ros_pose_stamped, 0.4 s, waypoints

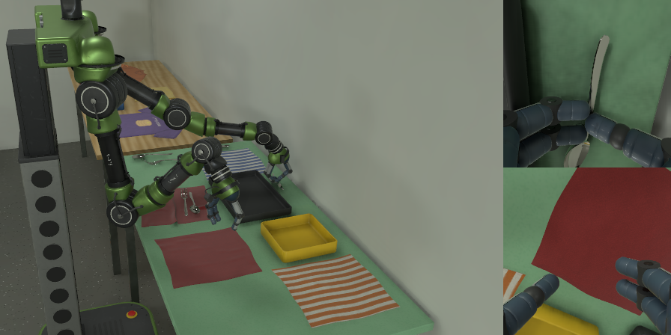R 399 -418 153, 0 0 -100, -57 82 0, 53, tips 0 -35 145, 12 35 146, -12 35 146. L 778 51 12, 1 0 -100, 100 0 1, 0, tips 0 7 129, 12 -6 130, -12 -7 130. Base. Camera -42 -1776 1014, 32 84 -43, 94 -35 3
right_pose: {position: {x: 0.3989, y: -0.4184, z: 0.1530}, orientation: {x: 0.301, y: -0.954, z: 0.001, w: 0.002}}
right_gripper: {position: 0.0528}
right_thumb: {thumb_x: 0.0000, thumb_y: -0.0352, thumb_z: 0.1455}
right_index: {index_x: 0.0115, index_y: 0.0347, index_z: 0.1464}
right_middle: {middle_x: -0.0115, middle_y: 0.0347, middle_z: 0.1464}
left_pose: {position: {x: 0.7784, y: 0.0509, z: 0.0123}, orientation: {x: 0.708, y: 0.706, z: 0.001, w: 0.003}}
left_gripper: {position: 0.0000}
left_thumb: {thumb_x: 0.0000, thumb_y: 0.0072, thumb_z: 0.1289}
left_index: {index_x: 0.0115, index_y: -0.0064, index_z: 0.1300}
left_middle: {middle_x: -0.0115, middle_y: -0.0068, middle_z: 0.1299}
base: {forward: 0.0000, left: 0.0000, turn_left: 0.000}

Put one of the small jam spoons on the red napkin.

right_pose: {position: {x: 0.3988, y: -0.4184, z: 0.1531}, orientation: {x: 0.301, y: -0.954, z: 0.001, w: 0.002}}
right_gripper: {position: 0.0526}
right_thumb: {thumb_x: 0.0000, thumb_y: -0.0351, thumb_z: 0.1455}
right_index: {index_x: 0.0115, index_y: 0.0340, index_z: 0.1462}
right_middle: {middle_x: -0.0115, middle_y: 0.0341, middle_z: 0.1462}
left_pose: {position: {x: 0.7787, y: 0.0517, z: 0.0160}, orientation: {x: 0.708, y: 0.706, z: 0.001, w: 0.003}}
left_thumb: {thumb_x: 0.0000, thumb_y: 0.0045, thumb_z: 0.1275}
left_index: {index_x: 0.0115, index_y: -0.0027, index_z: 0.1277}
left_middle: {middle_x: -0.0115, middle_y: -0.0050, middle_z: 0.1290}
base: {forward: 0.0000, left: -0.0001, turn_left: 0.000}
